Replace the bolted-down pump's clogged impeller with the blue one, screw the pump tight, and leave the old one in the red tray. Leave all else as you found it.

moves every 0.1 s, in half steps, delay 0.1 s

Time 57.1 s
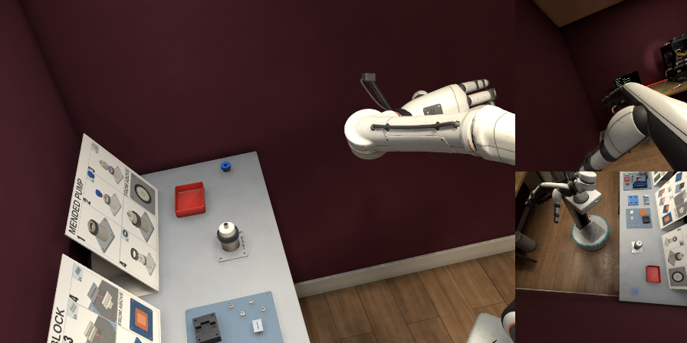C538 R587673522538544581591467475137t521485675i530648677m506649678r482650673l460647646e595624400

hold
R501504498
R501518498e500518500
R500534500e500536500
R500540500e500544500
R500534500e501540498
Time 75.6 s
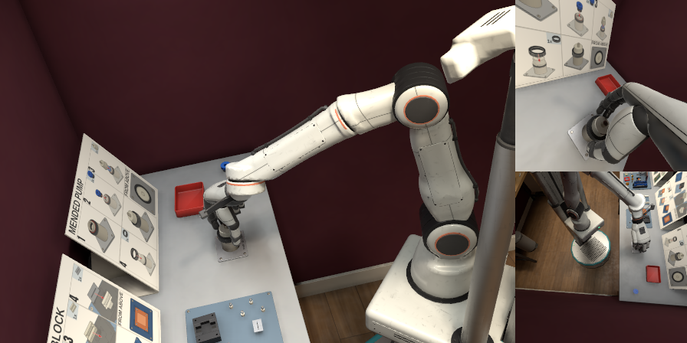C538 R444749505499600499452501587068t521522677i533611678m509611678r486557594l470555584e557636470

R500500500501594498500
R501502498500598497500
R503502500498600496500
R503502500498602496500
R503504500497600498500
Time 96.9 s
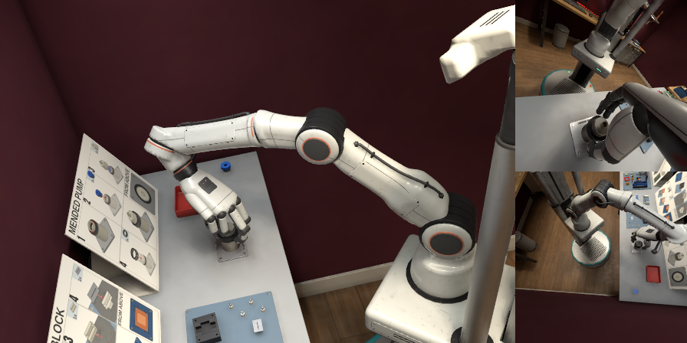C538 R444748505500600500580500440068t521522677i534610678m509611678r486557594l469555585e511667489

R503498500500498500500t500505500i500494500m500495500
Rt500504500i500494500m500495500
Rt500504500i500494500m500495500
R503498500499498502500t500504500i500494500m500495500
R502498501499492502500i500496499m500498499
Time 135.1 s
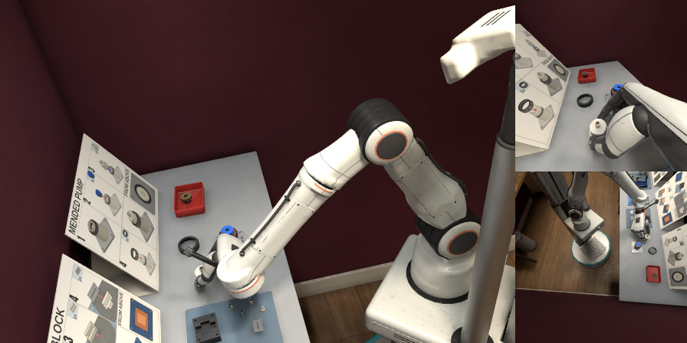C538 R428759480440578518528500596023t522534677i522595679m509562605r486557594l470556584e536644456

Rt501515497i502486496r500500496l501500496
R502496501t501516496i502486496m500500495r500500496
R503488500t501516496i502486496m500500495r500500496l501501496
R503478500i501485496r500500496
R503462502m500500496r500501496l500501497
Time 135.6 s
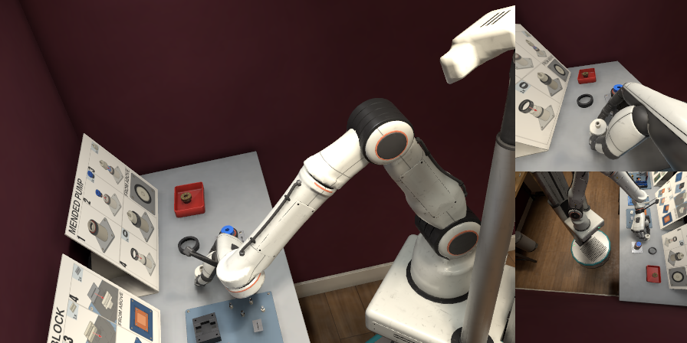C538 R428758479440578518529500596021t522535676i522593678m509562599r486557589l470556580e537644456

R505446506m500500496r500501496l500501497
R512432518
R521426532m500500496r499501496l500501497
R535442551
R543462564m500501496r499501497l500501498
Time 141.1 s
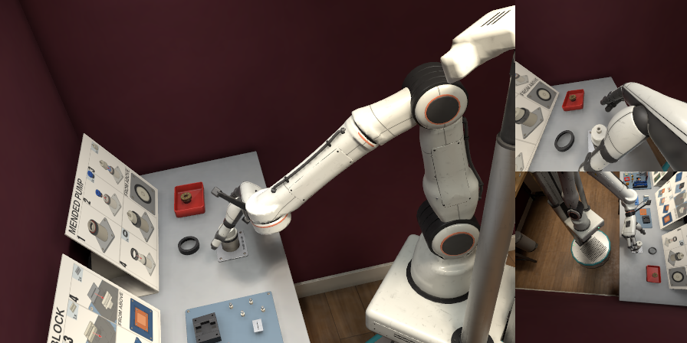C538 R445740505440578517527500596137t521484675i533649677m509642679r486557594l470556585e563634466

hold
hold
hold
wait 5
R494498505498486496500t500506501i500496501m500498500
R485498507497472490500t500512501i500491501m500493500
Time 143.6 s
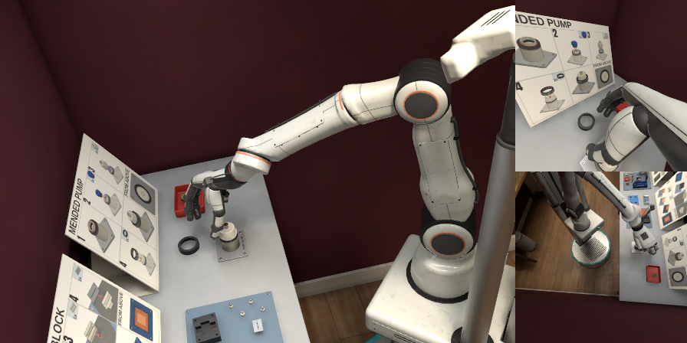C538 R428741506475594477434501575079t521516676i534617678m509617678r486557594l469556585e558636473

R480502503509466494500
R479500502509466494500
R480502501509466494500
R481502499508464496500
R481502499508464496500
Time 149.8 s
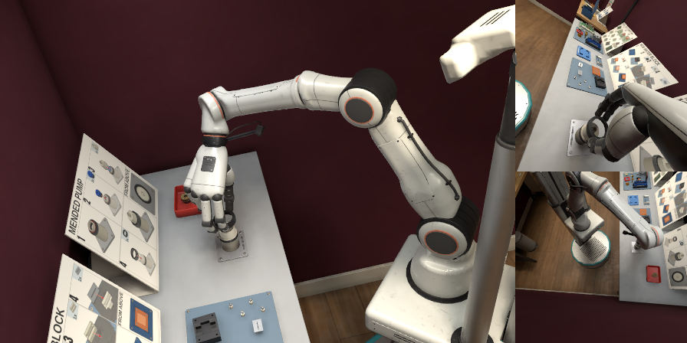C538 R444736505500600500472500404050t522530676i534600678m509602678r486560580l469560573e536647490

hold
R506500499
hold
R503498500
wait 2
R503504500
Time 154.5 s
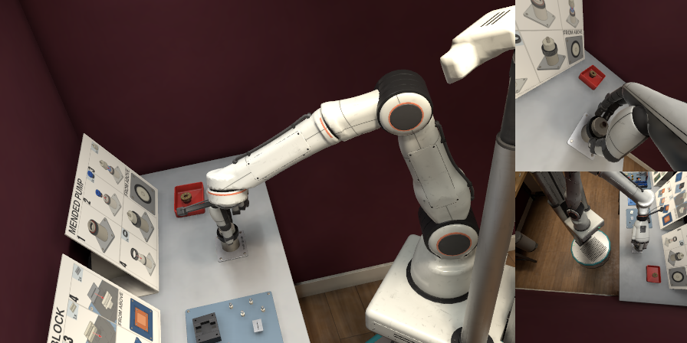C538 R443747505499600500496500600050t521530676i534600678m509602678r486560580l469560573e544640468

R503500502498600499500
R503500502498598499500
R503498502497600498500
R503500502497600498500
R504500501497600498500
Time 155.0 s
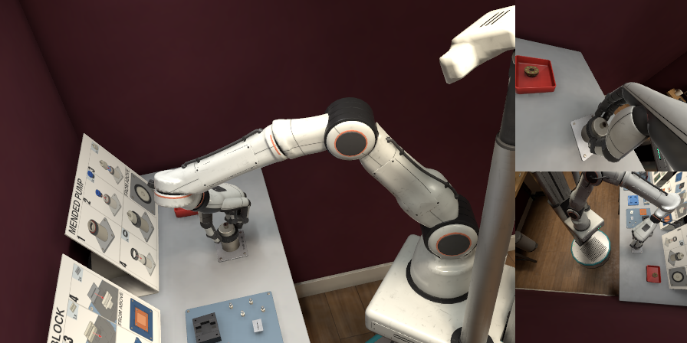C538 R443747505499600501573500569050t521530676i534600678m509602678r486560580l469560573e524651471

R504500501497600500500
R504500501497600500500
R504500501494598501500
R504500501494596501500t504530493r500501499
R504498501496588502500
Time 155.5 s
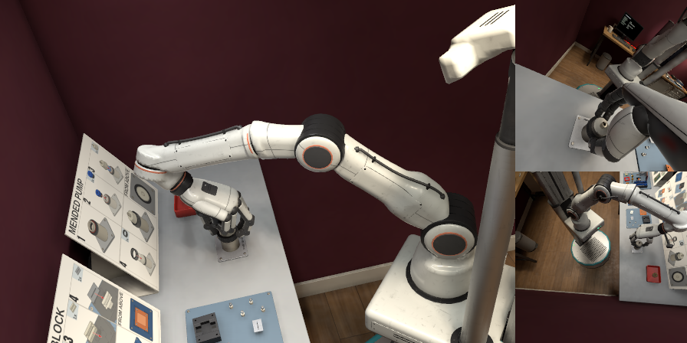C538 R444748505500600501598500482050t521530676i534600678m509602678r486560580l469560573e510666482

R503498500496552502500
hold
hold
Rt503529493i497487497
Rt501514498i499494499m500493498
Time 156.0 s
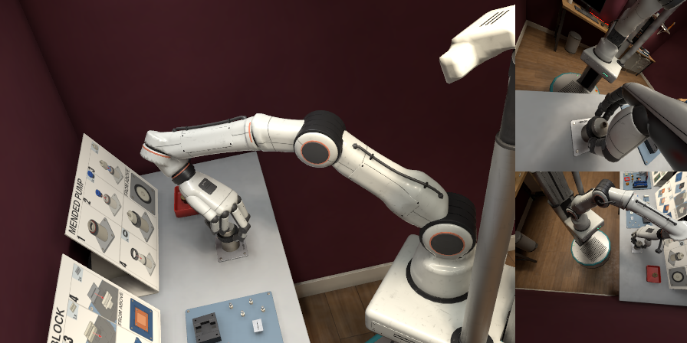C538 R444748505500600500587500451050t522529676i534600678m509601678r486561579l469560572e510668488

Rt500499500i501500500m500500501
Ri501501500m500501500
R502500501500496500500t500499500i500502500m500502500
R502500501500488500500t500499500i500502500m500502500
R503498500500474500500t500497500i500503500m500503500
R503498500500444500500t500494500i499507500m500507500r500497504l500500503
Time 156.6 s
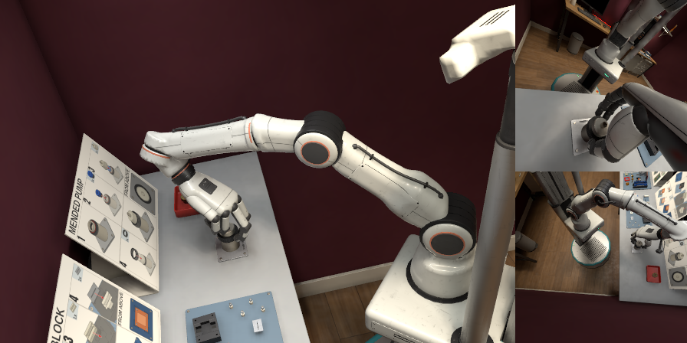C538 R444748505500600500591500458056t522526677i535603678m509604678r486561579l469560572e510668486

R503500500500414500500t500496500m500506500r500497509l501497507
R501500498502402501500r500497509l500498505
R501498498503398500500i500502500r500499503l501498507
R500498500503400500500r500500503l501498505
R500498500503400500500r500501504l501498504
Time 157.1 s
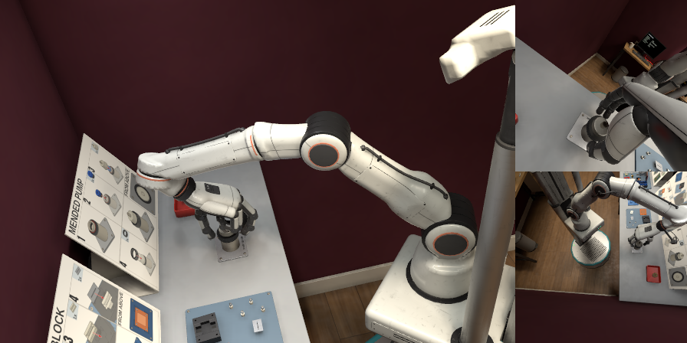C538 R444748505500600499596501528067t522522676i534610678m509611678r486557588l469557580e514661477

R501498498502400501500r500501504l500500502
R501496498502398501500r500500503
R501496498502400501500l501500501
R502496497502400501500
R504496498502400501500
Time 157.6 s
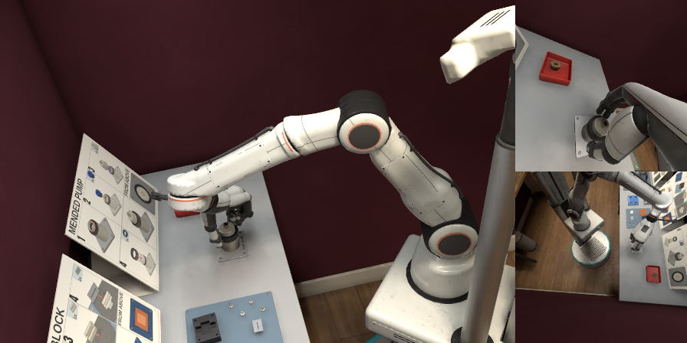C538 R443749505501600499533501594068t522522676i534611678m509611678r486557593l469556584e533645469

R504496498500400503500
R504496498499402504500
R504496498499408504500
R504496501500426503500
R504496501500446503500
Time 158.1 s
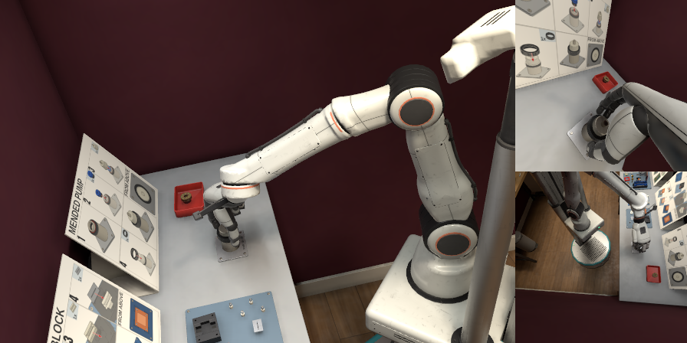C538 R444749505502600500444501583068t522522676i534611678m509611678r486557593l470555585e556636470

R503496500498456503500
R502496501498458503500
R503496502499460502500
R502496501499466502500
R502496501498470503500
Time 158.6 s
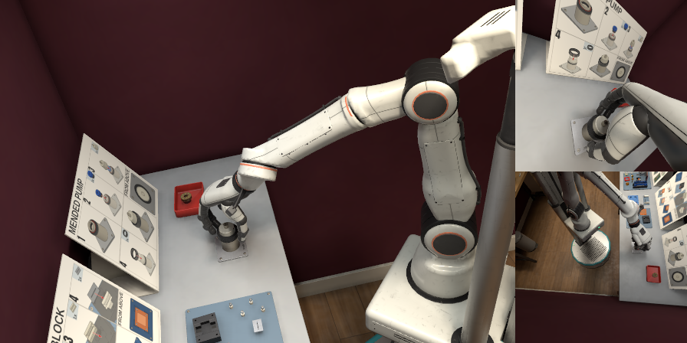C538 R444749505502600501413501550068t522522676i534611678m509611678r486557593l470555585e563635471

R502498504498472503500
R503498502499472502500
R502498501499470502500
R502498501499470502500
R502498501497470500500
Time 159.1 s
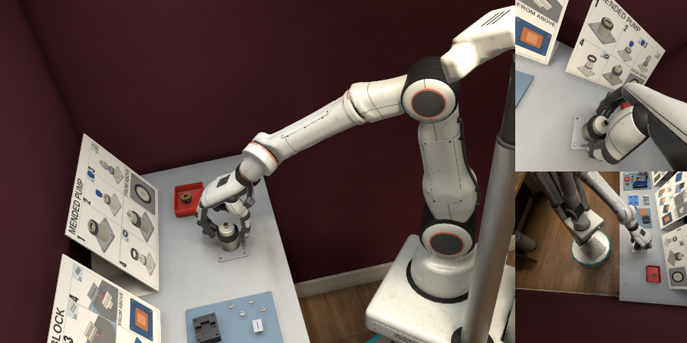C538 R444749505501600501403500523068t522522676i534611678m509611678r486557593l470555585e563635472

R502496501498466499500
R502496501500464500500
R502498501499462502500
R502498501499462502500
R502500501497458500500
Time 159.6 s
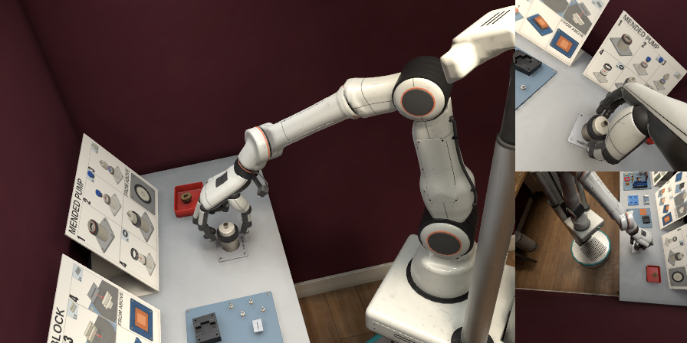C538 R444748505500600501400500490068t522522676i534611678m509611678r486557593l470555585e560635475

R502500501498444499500
R503500502498432499500
R503500502498422499500
R503500502498410499500
R503500502498402499500
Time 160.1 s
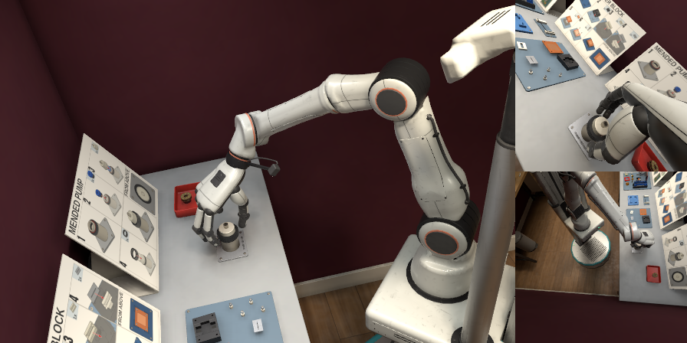C538 R444748505499600501421500438068t522522676i534611678m509611678r486557593l470555585e549640483

R503500502500400497500
R503502502498424496500
R502502501499466494500
hold
R504498501500500497500
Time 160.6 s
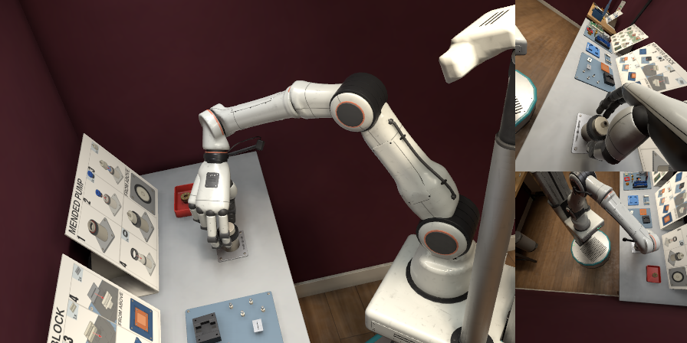C538 R444748505499600500481500402068t522522676i534611678m509611678r486557593l470555585e532650492

hold
hold
Rt500505500i500495500m500495500
hold
R503498500500502500500t500505500i500495500m500495500
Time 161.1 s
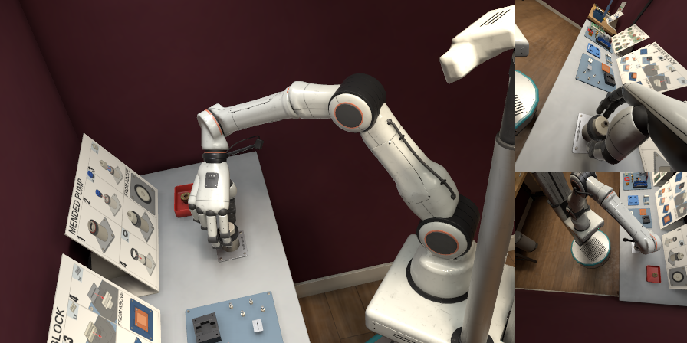C538 R444748505500600500481500402066t522523677i534609678m509610678r486557593l470555585e531650492

Rt500504500i500495500m500495500
R502498501t500504500i500495500m500495500
R502498501500508500500t500504500i500495500m500499500
R502498501500544500500i500498500m500497499
R503498500500580500500t501515497i499493498m500491497r500501497l500501497
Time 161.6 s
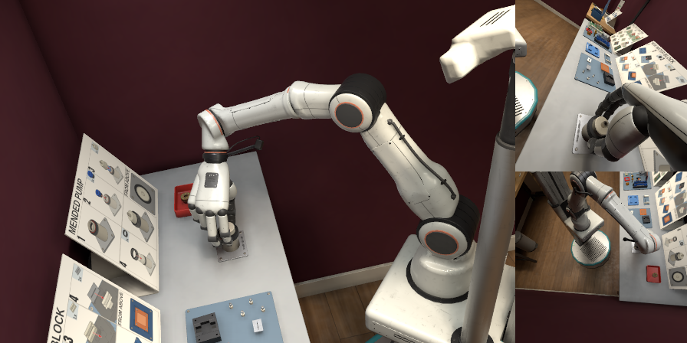C538 R444749505500600500474500403053t522529677i534602678m509604678r486557593l470555585e534648491

R503498500500598503500t502526494i498488497m500487496r500500496l501500496
R503498500500600503500t503529493i498486497m500485495r500500496l501501496
R503496500502588504500t502529493i498485497m500484496r500500496l501501496
R503496500502578504500r500500496l501501496
R503496500502570504500r500501496l500501497
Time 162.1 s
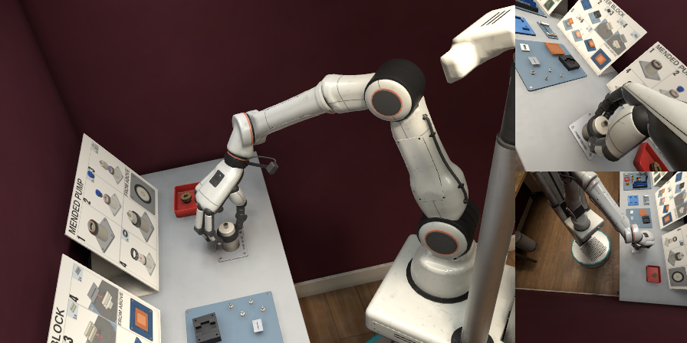C538 R444749505501600499414501449050t522531676i534601678m509602678r486557588l470557580e550639482

R503496500503554502500t503529493r500501496l500501497
R503496500502540501500
R503498500502534501500r499501496l500501497
R503498500502536501500
R503498500503536500500
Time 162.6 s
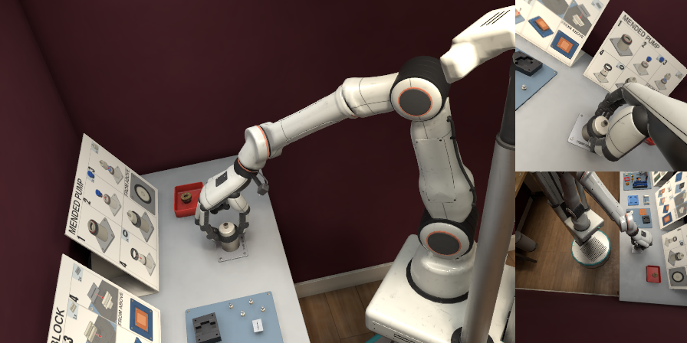C538 R444749505500600499400500497050t522531676i534601678m509602678r486558582l470558575e560635475

R503498500503534500500r500502498l500501498
R503498500502530501500
R503498500500530500500
R502498501500530500500
R503498500501528498500
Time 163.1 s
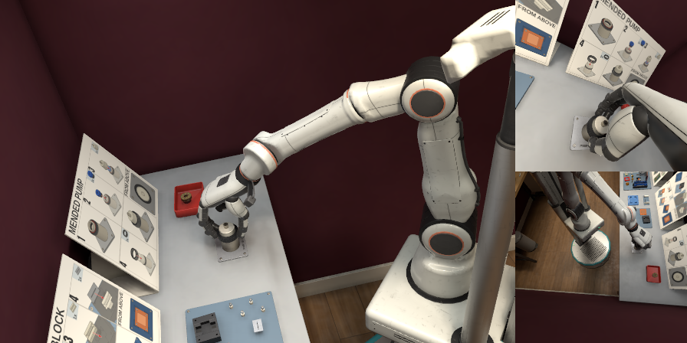C538 R444749505500600500404500528050t522531676i534601678m509602678r486560579l469560572e563635472

R503498500501530498500
R502498501500530500500
R503498500500534500500
R503498500501540498500
R502498501501546498500
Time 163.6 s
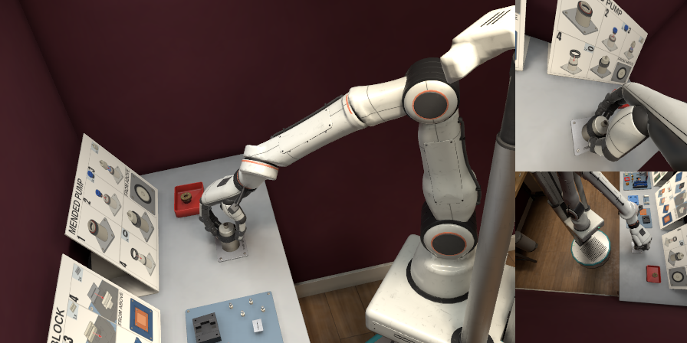C538 R444749505500600499416501554050t522531676i534601678m509602678r486560579l469560572e563635471

R502498501502548501500
R502498501502554501500
R502498501501572498500
R500498500500590497500
R500498500500596500500
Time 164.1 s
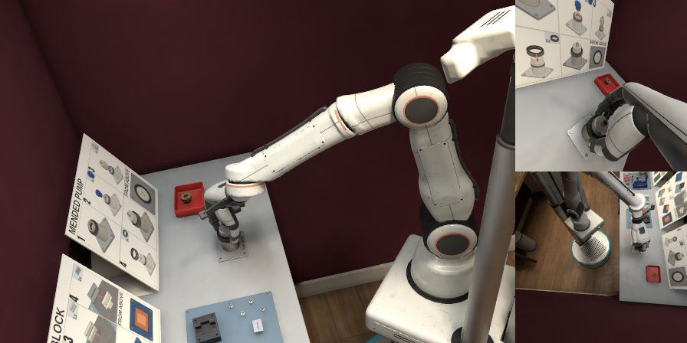C538 R444749505500600500454500589050t522530677i534601678m509602678r486560579l469560572e555636469

R502498501500598500500
R502498501500598497500
R500498503498600496500
R500498503498600499500
R502498501498602499500
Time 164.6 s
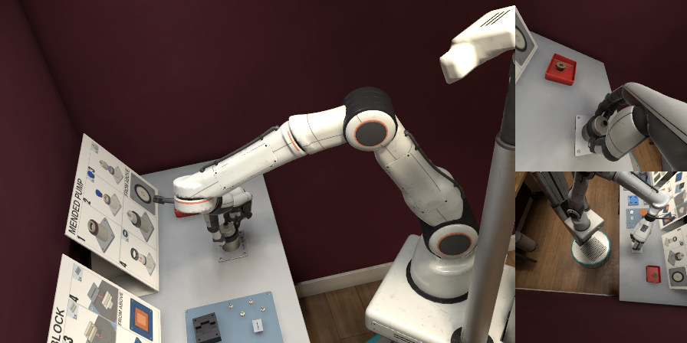C538 R444749505499600500543500590050t522530677i534601678m509602678r486560579l469560572e531647469

R503498502498600499500
R503498502496602499500
R503498502496602499500
R503500502497602500500
R503498502497600500500
